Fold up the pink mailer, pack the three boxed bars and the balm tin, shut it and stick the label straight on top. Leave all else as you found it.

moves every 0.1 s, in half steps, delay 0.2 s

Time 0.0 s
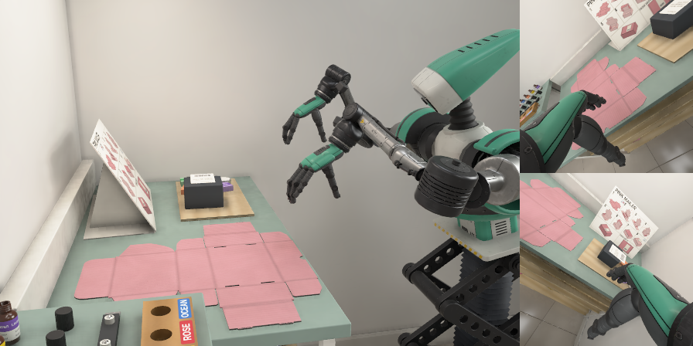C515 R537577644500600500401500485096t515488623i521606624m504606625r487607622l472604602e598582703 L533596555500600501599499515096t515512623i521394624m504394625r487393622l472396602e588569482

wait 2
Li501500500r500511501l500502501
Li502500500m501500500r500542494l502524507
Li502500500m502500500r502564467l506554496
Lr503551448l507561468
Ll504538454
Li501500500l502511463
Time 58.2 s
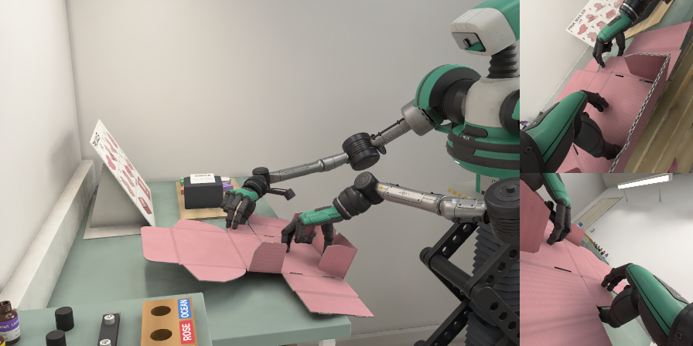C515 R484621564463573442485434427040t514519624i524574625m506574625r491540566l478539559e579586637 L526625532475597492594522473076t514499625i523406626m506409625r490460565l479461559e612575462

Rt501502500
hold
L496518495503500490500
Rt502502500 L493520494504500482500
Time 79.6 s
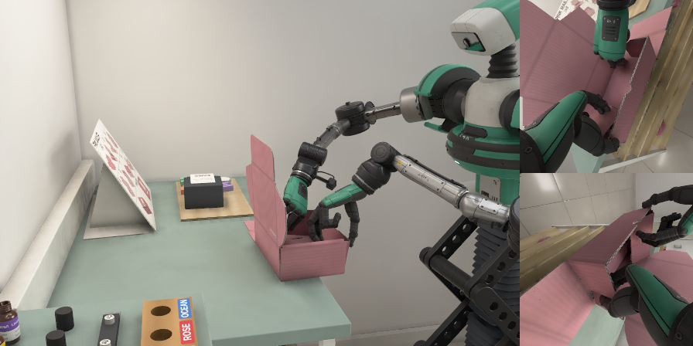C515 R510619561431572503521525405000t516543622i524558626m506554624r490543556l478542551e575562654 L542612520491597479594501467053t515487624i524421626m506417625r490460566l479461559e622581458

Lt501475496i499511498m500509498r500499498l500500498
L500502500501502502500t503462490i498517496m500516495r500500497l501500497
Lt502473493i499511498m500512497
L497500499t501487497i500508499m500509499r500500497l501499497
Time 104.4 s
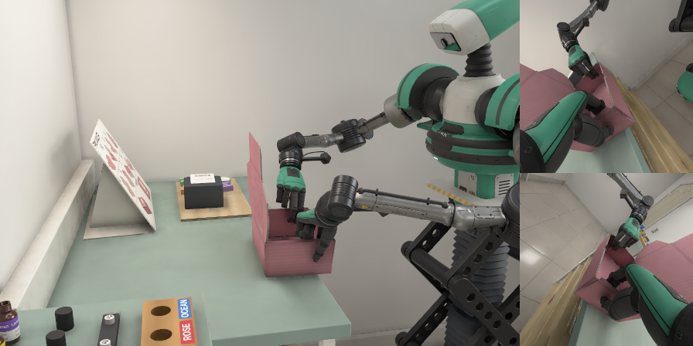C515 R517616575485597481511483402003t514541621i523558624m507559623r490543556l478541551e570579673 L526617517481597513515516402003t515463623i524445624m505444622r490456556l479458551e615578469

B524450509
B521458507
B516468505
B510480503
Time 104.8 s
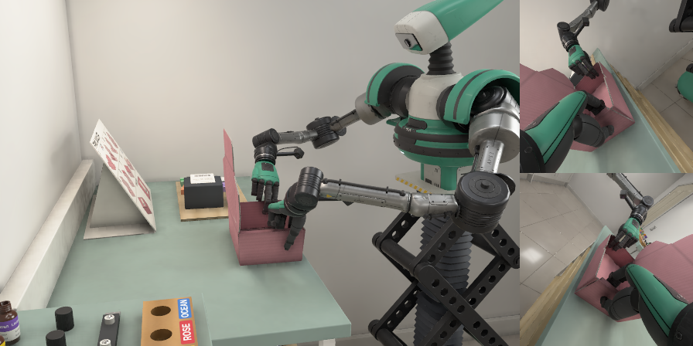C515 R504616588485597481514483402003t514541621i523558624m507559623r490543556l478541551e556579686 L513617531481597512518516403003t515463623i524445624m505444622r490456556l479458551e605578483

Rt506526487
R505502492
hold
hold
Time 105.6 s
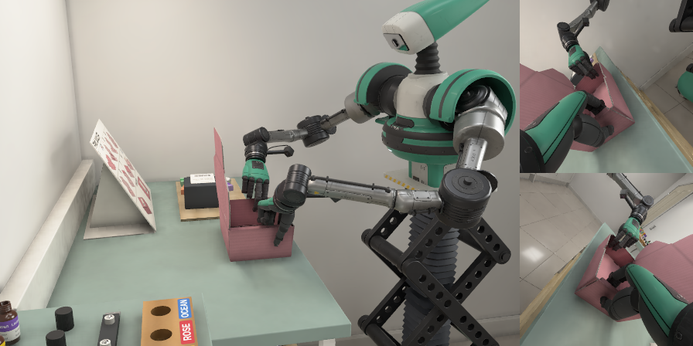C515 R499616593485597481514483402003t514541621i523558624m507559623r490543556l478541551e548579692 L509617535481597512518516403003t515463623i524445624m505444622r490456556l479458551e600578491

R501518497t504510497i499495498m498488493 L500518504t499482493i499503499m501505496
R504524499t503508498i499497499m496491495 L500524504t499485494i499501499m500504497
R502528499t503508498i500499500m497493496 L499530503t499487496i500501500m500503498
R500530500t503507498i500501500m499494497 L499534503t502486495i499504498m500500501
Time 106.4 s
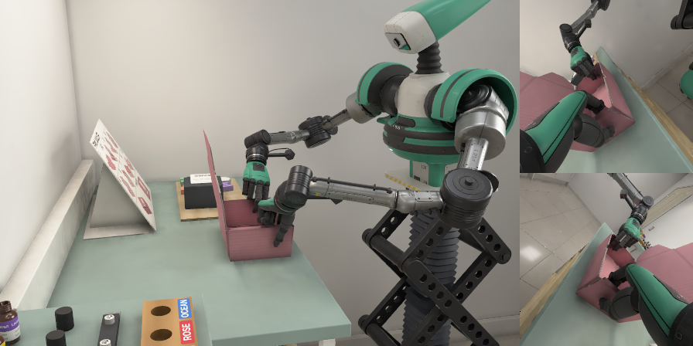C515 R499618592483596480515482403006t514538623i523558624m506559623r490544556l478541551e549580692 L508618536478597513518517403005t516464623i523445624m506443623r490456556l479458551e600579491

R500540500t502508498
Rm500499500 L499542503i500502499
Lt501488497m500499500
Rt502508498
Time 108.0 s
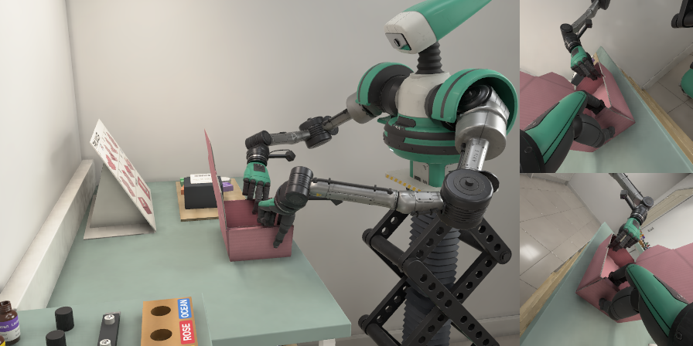C515 R499618592482596479515482403006t515537623i523558624m506559624r490544556l478541551e549581692 L508618536478597513518517403007t515466624i523445624m506442623r490456556l479459551e600579491

hold
hold
L501548502
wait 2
R499548503t501507498i500499500 L501550502t501488497i499501500
R499550503t501506498 L500552500t501489497
R499552503t501505498m501500500 L500554500t501490497i499500500m500499501
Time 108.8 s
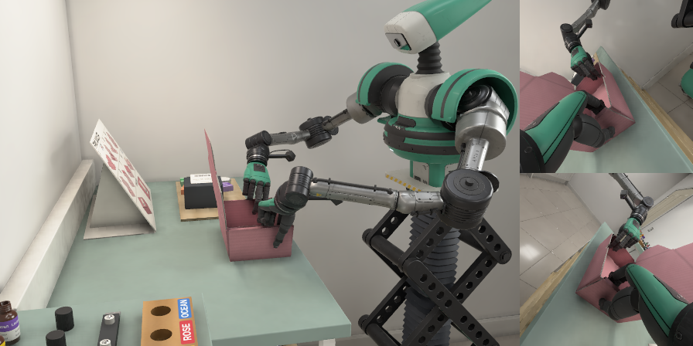C515 R499618592482596479515482403006t515537623i523558624m506559624r490544556l478541551e549581692 L508618536478597513518517403007t515466624i523445624m506442623r490456556l479459551e600579491

R499554503i499500500 L500556500
R499556503t501505499 L500558500t501491498
Rt501505499 L502560499i501500500
R500558504 Lm500499500
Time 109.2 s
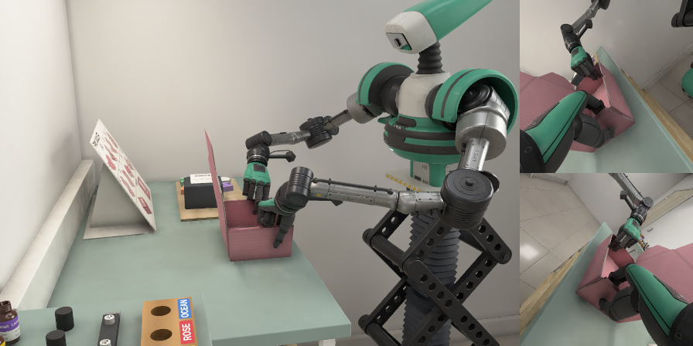C515 R499618592481596478515481403007t515537623i523558624m506559624r490544556l478541551e549581692 L508618536477596513518517403008t515466624i522445624m506441624r490456556l479459551e600579492

Rt501505499
hold
hold
R500556504m500501500
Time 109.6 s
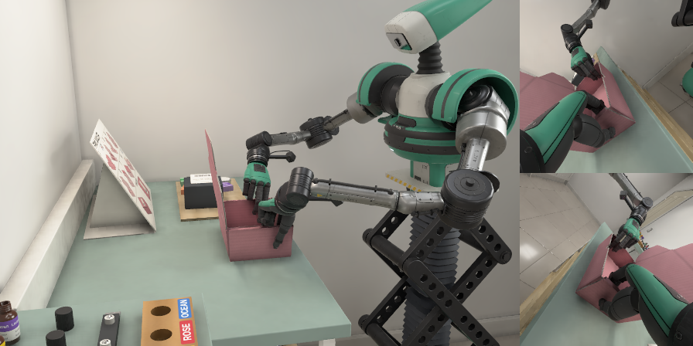C515 R498618592481596478515481403007t515536623i522558624m507559624r490544556l478541551e549581692 L508618536476596513518517403009t515467624i523445624m506440624r490456555l479459551e600579492

hold
hold
R489506498499500498500 L489506498501500497500t501491497
Rt501505499
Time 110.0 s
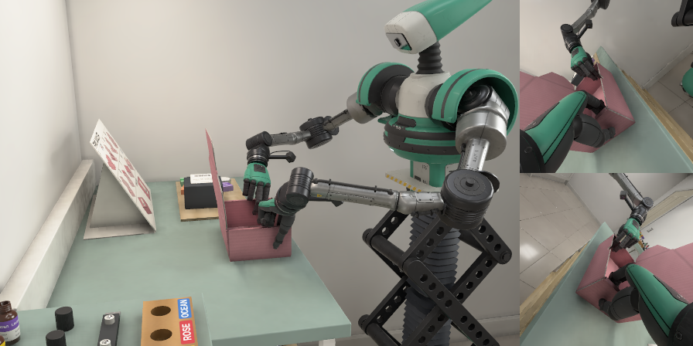C515 R499619592481596478515481403008t515536623i522558624m507560624r490544556l478541551e549581692 L508619536477596513518517403010t515467625i523445624m506440624r490456555l479459551e600579492

R490506495m500499500
hold
Rt501506498
Ri500499500
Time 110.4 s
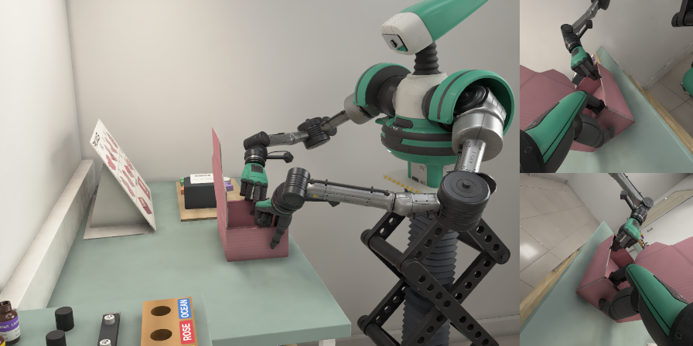C515 R497619592480596478515481403008t515536624i523558624m507560624r490543556l478541551e549581693 L507618536477596513518517403009t515466624i523444624m506440624r490457556l479459551e600579491

R498500501500500500500m500499500 L501508502
L501508502500500500500
Ri500498500
R501502497t501505499m499498500
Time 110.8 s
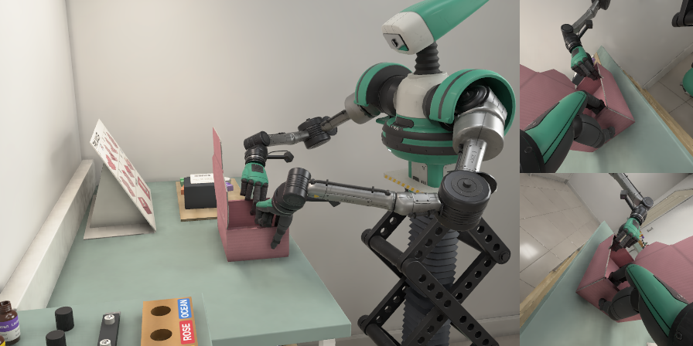C515 R497618592480596479515481403008t515537623i523559624m507560624r490543556l478541551e549581693 L507618536477596513518518403009t515466624i523444624m506440624r490457556l479459551e600579492

hold
Rt500502500i500499500m500499500 Lt500497499
Rt500500499i500501500m501501500 Lt500501500i500499500
Rt500499500i500502500m501502500 Lt500501500m500499500
Ri500503500m500503500 Lt500501500i500498500m500498500
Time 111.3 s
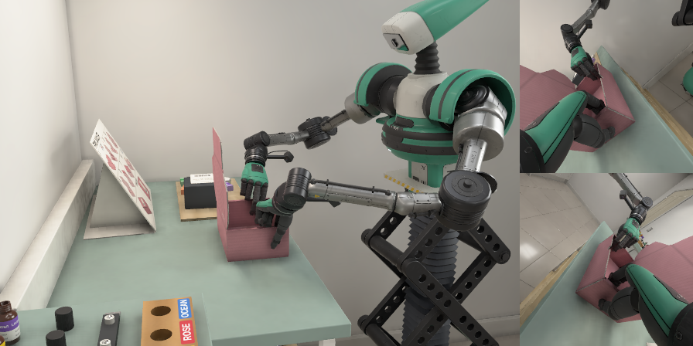C515 R497618592480596478515481403008t515536624i523558625m506559624r490543556l478541551e549581693 L507618536476596513518517403010t515467624i523444624m506440624r490457556l479459551e600579491

Rt500499500i500503500m500503500 Lt500502500i500497500m500497500
Rt500497500i500504500m500504500 Lt500504500i500495500m500495500
Rt501493500i500505500m500504500r500498503l500500503 Lt500506500i500492501m500495501r500503503l500500503
Rt501493500i501505500r500499503l500499503 Lt500504500r500502508l500501503
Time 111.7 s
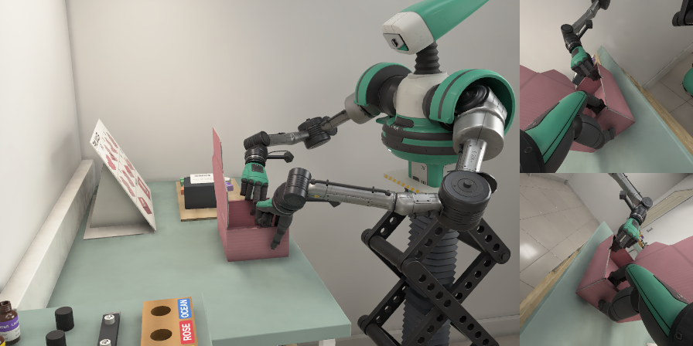C515 R497618592480596478515481403013t514534624i523561625m507562624r490543556l478541551e549581693 L507619536476596513518518403014t515469624i523441624m506438624r490457555l479459551e600579492

Rm500503501r500498506l501498506 Li500495501r500502507l501502506
R498500501t500498501r500499503 L500506500r500501507l500501504
R500470500501500497500l500500503 L500476500r499500510l500500503
R502430499t500498500i500502500m500502500r500500502l500500502 L500434500t500501500i500499500m500499500r499500510l500500502
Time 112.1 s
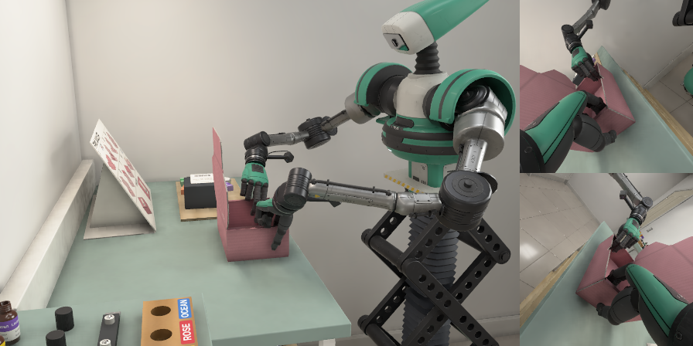C515 R497618592480596478515481403025t515527624i524566625m507567625r490541561l478540556e549581693 L507618536476596513518518403025t515473624i523434625m506433625r490460561l479460555e600579491

R502420499499508498500 L499412498501492497500r500499504
R503440501499520496500t500499500m500501500 L504420499504482494500t500501500i500498500m500498500r500500499l500500501
R498462505500530494500t500497500i500503500m500502500r500500502l501500501 L503438497509474490500t500501500r500499497l500500501
R493476509500534494500t500498500 L502450495511470489500t500502500r500500498
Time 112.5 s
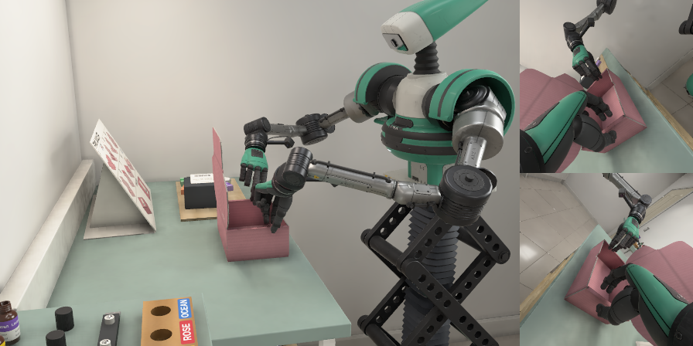C515 R497606592481596479511481402029t515525624i524568625m507569625r490541563l478539558e547578693 L507605536477596513522518404026t515474624i523433625m506432625r490460570l479460558e599576490

R486486514499538492500t500496500i500504500m500504500 L502458493512466491500i500499500m500499501r500500498
R484488519499538492500t500498500i500501500m500502500r500499501 L502460493512464491500i500499500m500498501
R479488525502538493500t500496500i500504500m500504500 L504464492512464491500t500501500i500499500l501501501
R477488530502538493500t500499500i500501500m500501500 L505464492512466491500t500501500i500499500e523480481
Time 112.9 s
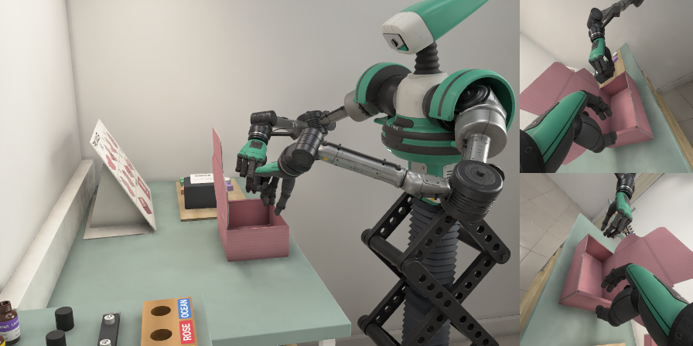C515 R495601594482597484485481403035t515522624i524572625m507572625r490541565l479539559e548575696 L507594535480597516544524414030t515476624i523431625m506431625r490460567l478460559e602573487

R473490536500538494500t500496500i500504500m500504500 L507466489513466489500t500502501i500498500m500499500
R468492540499538492500t500499500i500501500m500501500 L505468485513464489500i500499500
R464492546499538492500t500495500i500505500m500505500 L505472485512464491500t500502500i500498500m500499500
R461492551500538494500t500499500i500501500m499501500 L506474483512464491500t500500499i501500500
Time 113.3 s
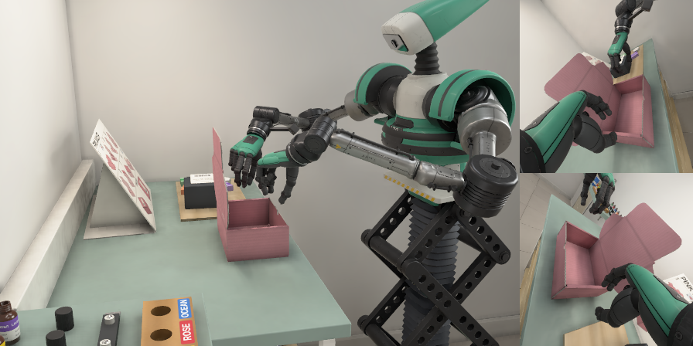C515 R489599602483598490455483413042t515519624i524575625m507575625r490540566l479539559e549573700 L508586532483596521569527433034t515478625i524429626m506429626r490460567l479461560e608568482

R458494554502538493500t500494500i500505500m499505500 L508476482512466491500t500501500i500498500m500498500
R453494558502538493500t501499500i500501500m500501500 L509478479511466489500i500499500m500499500
R449494564500538494500t501494500i500505500m500505500 L509480479513464489500t500502500i500498500m500498500
R445496570500538494500t500499500i500501500m500501500 L511482477514464491500t500501500i500500499m500500499
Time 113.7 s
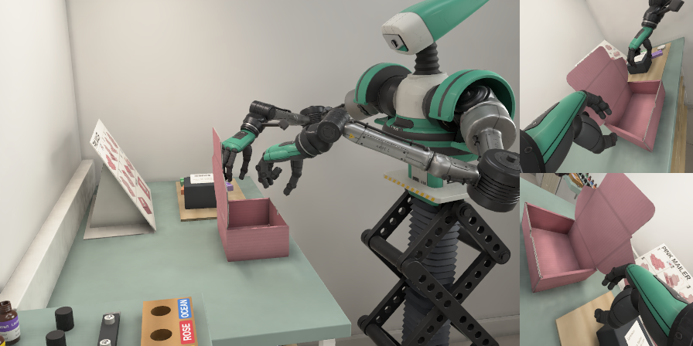C515 R481597612486599494434486426049t514515624i524579625m506579625r490540566l479539559e550571702 L510581529483596524583527452036t515478624i524428626m506428626r490460567l479461560e612566480

R442496573501538491500t500494500i500505500m500505500e498484505 L511484477512466491500t500502500i500498500m500498500
R438496579502538493500t500499500i500501500m500501500 L512486474511466489500t500501500i500499500m500499500
R435496582502538493500t500494500i500506500m500506500 L512490474511464489500t500502500i500498500m500498500
R434498585500538494500t500499500i500501500m500501500 L513494472511464489500t500501500
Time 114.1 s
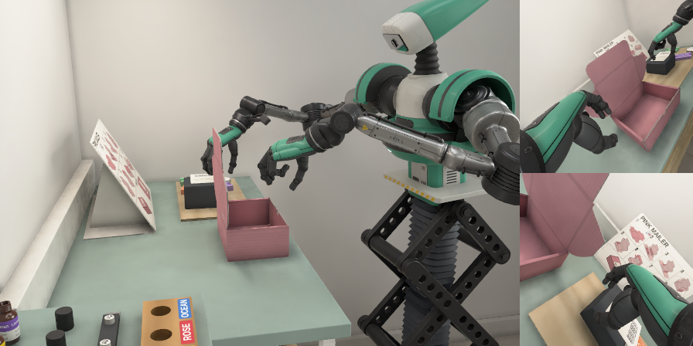C515 R469597627490599497415490448056t515511624i524582625m506582625r490540566l479539559e551569703 L512577525483594528594524477039t515480625i524426625m506426625r490460567l479461560e618562478

R432496586500538494500t500495500i500505500m500505500 L513494472512464491500t500502500i500498500m500498500
R431498588500536494500t500499500i500500501m500501500 L514496469512466491500
R434498585500532496500t500495500i500505500m500505500 L511498479508476493500
R438500579502530495500 L505500490505490496500
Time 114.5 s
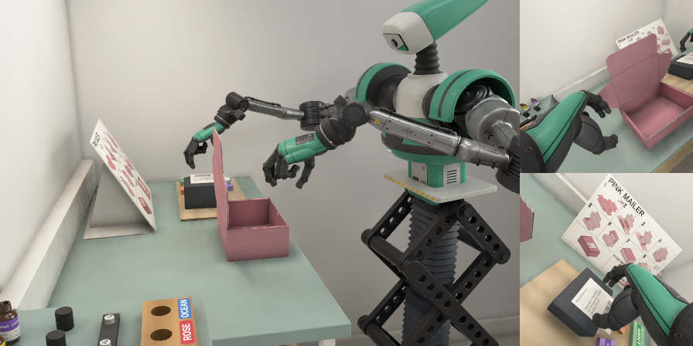C515 R455596645495600499404495473064t515508624i524586625m506586625r490540566l479539559e549567702 L515576519481593532598518504042t515482624i524424625m506424625r490460567l479461560e624558476

R453500558501522497500
R475500531502512499500 L500500500500500500500
R492498512
hold
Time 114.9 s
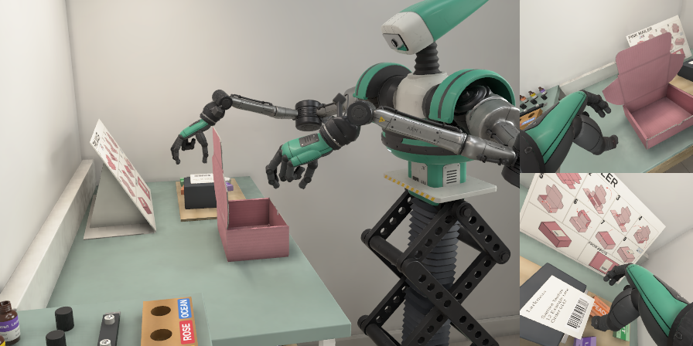C515 R444596660499600499400499491071t515504624i524590625m506590625r490540566l479539559e545566698 L516576517481592534598516512043t514482624i524424625m506424625r490460567l479461560e626556476

hold
hold
hold
hold
hold
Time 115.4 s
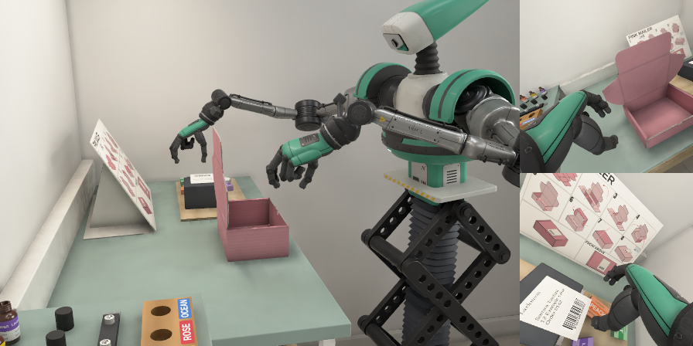C515 R443596660498600500400498492072t515504624i524590625m506590625r490540566l479539559e544566698 L516576517481592533598516512043t514482624i524424625m506424625r490460567l479461560e626556476

R502496499
hold
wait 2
B501501498
B507503491
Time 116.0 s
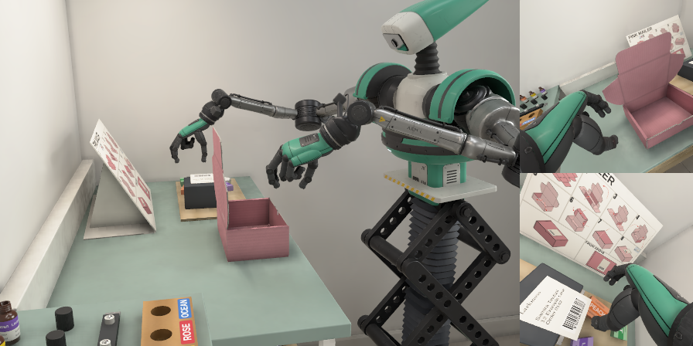C515 R444596660498600500400498492072t515504624i524590625m506590625r490540566l479539559e544566698 L516576517481592533598516512043t514482624i524424625m506424625r490460567l479461560e626556476

B517507479
B525509470
B527510467
L492504496 B523509472
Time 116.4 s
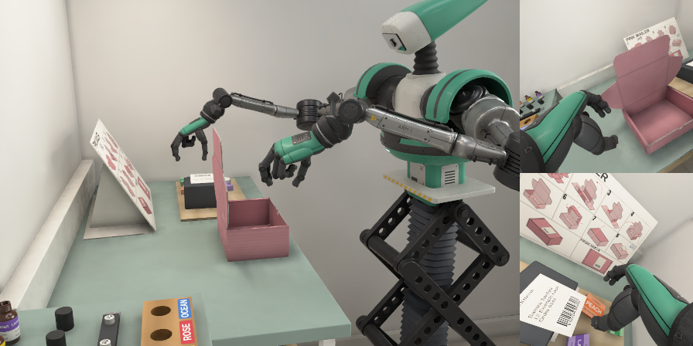C515 R443595666498600500400498497072t515504624i524590625m506590625r490540566l479539559e544566698 L507575519482592534598516507043t514482624i524424625m506424625r490460567l479461560e615556472

B514506483
hold
hold
hold
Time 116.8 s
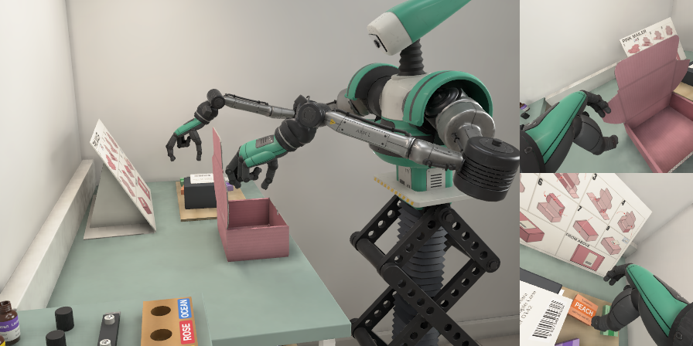C515 R438597671499600501400499503072t515504624i524590625m506590625r490540566l479539559e544566697 L495577520486592535599515501043t514482624i524424625m506424625r490460567l479461560e602556468

hold
R495504498
hold
hold
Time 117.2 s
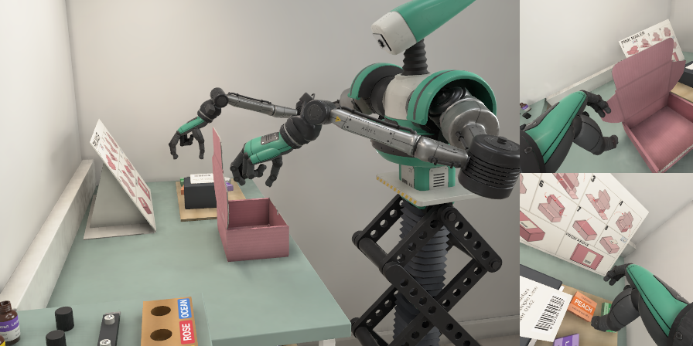C515 R440596672498600500400498503072t515504624i524590625m506590625r490540566l479539559e544566698 L497576521485592535599516502043t514482624i524424625m506424625r490460567l479461560e602556469

hold
hold
hold
R501532502
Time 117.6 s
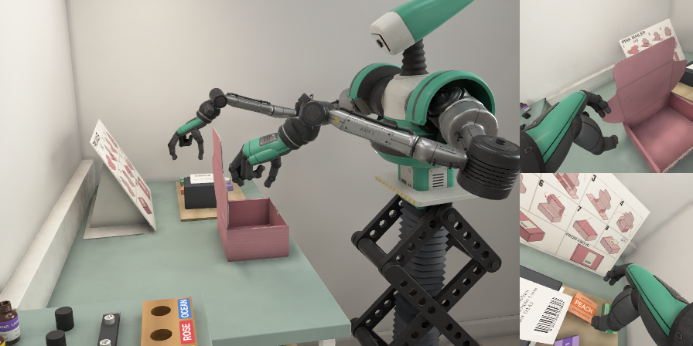C515 R440596671498600500400498503072t515504624i524590625m506590625r490540566l479539559e544566698 L497576521485592535599516502043t514482624i524424625m506424625r490460567l479461560e602556468

R503564503
R505582502499498498500
R503580503
R503580501
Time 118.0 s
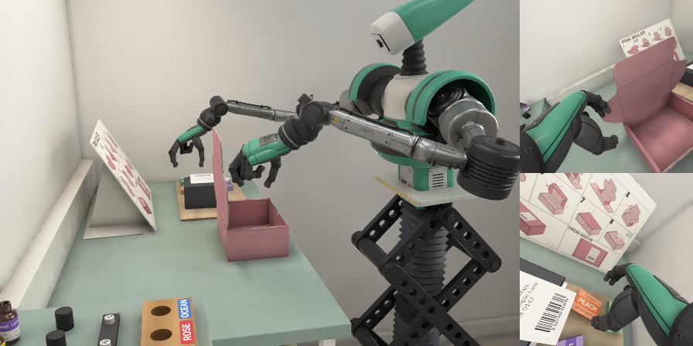C515 R440604672499600500400499503072t515504624i524590625m506590625r490540566l479539559e545568698 L496576521485592535599516502043t514482624i524424625m506424625r490460567l479461560e602556468

R502576499
R500558500
R500534500
R500514500
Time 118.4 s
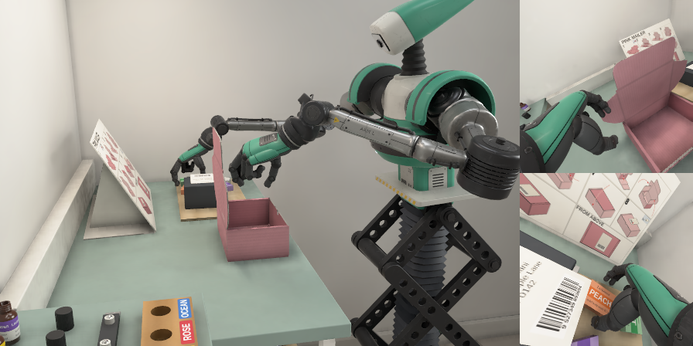C515 R441622672499600500400499502072t515504624i524590625m506590625r490540566l479539559e547574696 L496576521485592535599516502043t514482624i524424625m506424625r490460567l479461560e602556468

hold
hold
Rt500504500i500496500m500497500
Rt500506500i500493500m500495500
Rm500495500
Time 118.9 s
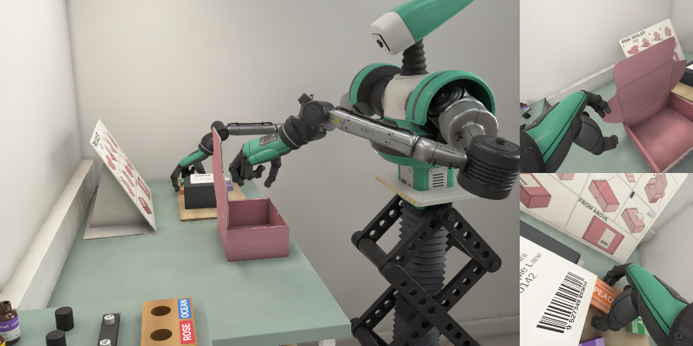C515 R441624672499600500400499502071t515504624i524590625m506590625r490540566l479539559e547575696 L496576521485592535599516502043t514482624i524424625m506424625r490460567l479461560e602556468

Rt500505500i500494500m500495500
Rt500505500i500494500m500495500
Ri500494500m500495500
Rt500504500i500495500m500495500
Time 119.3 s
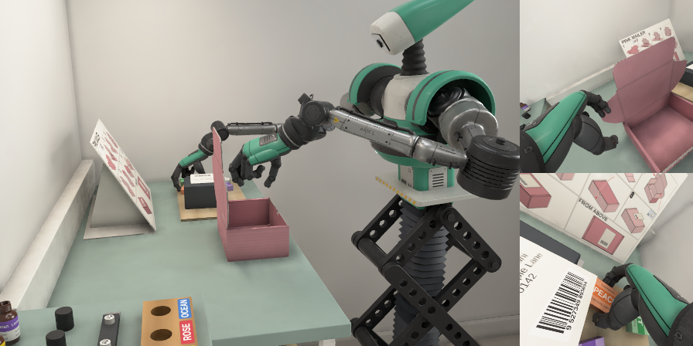C515 R441624672499600500400499502058t515510624i524582625m506584625r490540566l479539559e547574696 L496576521485592535599516502043t514482624i524424625m506424625r490460567l479461560e602556468

Rt500504500i500495500m500495500
Rt500499500i500501500m500495500
Rm500495500
Rt500503500i499499500m500499500
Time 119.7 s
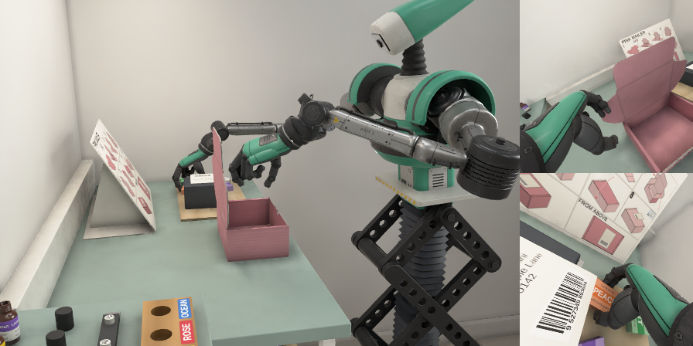C515 R441624672499600500400499502050t515513624i524577625m506578626r490540566l479539559e547574696 L496576521485592535599516502043t514482624i524424625m506424625r490460567l479461560e602556468

Rt500510499i499496500m500498499r500500499l500500499
Rt501515499i499493500m500497499r500500497l500500497
Rt501513499m500495499
R500494500i500493499m500493498r500500497
